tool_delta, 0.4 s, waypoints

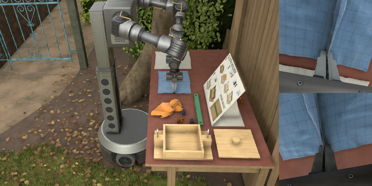R 181 1137 1574, 0 100 0, 100 0 -7, 2. L 199 1137 1815, 0 100 0, -100 0 7, 2. Base. Camera 1968, -3 59 80, 100 5 0

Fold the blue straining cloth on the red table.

R500495460500500500498 L500505460500500500498
